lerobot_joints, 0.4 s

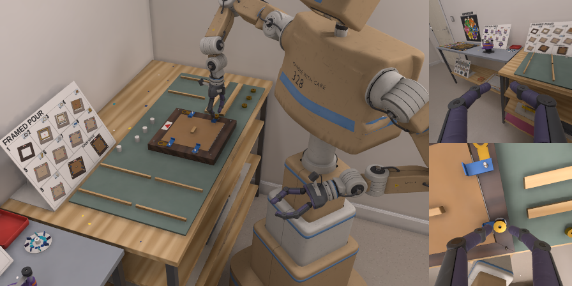R joints 28 94 -69 123 -52 -19 -91, 162 -479 873, 0 0 -100, -90 -43 0, 28, tips 0 -23 146, 0 22 146. L joints -34 27 -27 130 16 -15 95, 330 179 969, 91 -33 -27, -34 -94 0, 34, tips 0 25 146, 0 -25 146. Torso joints 589. Base. Camera 968 905 1937, -40 -69 -61, -87 50 1
{"right_j1.pos": 28.2, "right_j2.pos": 93.7, "right_j3.pos": -69.5, "right_j4.pos": 123.4, "right_j5.pos": -52.2, "right_j6.pos": -18.5, "right_j7.pos": -91.4, "right_grip.pos": 22, "right_thumb_x.pos": 0.0, "right_thumb_y.pos": -22.6, "right_thumb_z.pos": 145.8, "right_index_x.pos": 0.0, "right_index_y.pos": 22.0, "right_index_z.pos": 146.2, "left_j1.pos": -34.0, "left_j2.pos": 26.6, "left_j3.pos": -27.1, "left_j4.pos": 130.1, "left_j5.pos": 15.9, "left_j6.pos": -14.6, "left_j7.pos": 94.8, "left_grip.pos": 27, "left_thumb_x.pos": 0.0, "left_thumb_y.pos": 25.1, "left_thumb_z.pos": 145.6, "left_index_x.pos": 0.0, "left_index_y.pos": -25.3, "left_index_z.pos": 146.2, "t1.pos": 589.5, "forward.pos": 0.0, "left.pos": 0.0, "turn_left.pos": 0.0}

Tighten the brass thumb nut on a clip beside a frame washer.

{"right_j1.pos": 26.1, "right_j2.pos": 93.4, "right_j3.pos": -68.2, "right_j4.pos": 123.0, "right_j5.pos": -51.2, "right_j6.pos": -19.0, "right_j7.pos": -145.6, "right_grip.pos": 22, "right_thumb_x.pos": 0.0, "right_thumb_y.pos": -22.7, "right_thumb_z.pos": 145.8, "right_index_x.pos": 0.0, "right_index_y.pos": 22.1, "right_index_z.pos": 146.2, "left_j1.pos": -34.0, "left_j2.pos": 26.5, "left_j3.pos": -27.1, "left_j4.pos": 130.2, "left_j5.pos": 15.9, "left_j6.pos": -14.6, "left_j7.pos": 94.7, "left_grip.pos": 27, "left_thumb_x.pos": 0.0, "left_thumb_y.pos": 25.1, "left_thumb_z.pos": 145.5, "left_index_x.pos": 0.0, "left_index_y.pos": -25.3, "left_index_z.pos": 146.2, "t1.pos": 589.5, "forward.pos": 0.1, "left.pos": 0.0, "turn_left.pos": 0.0}
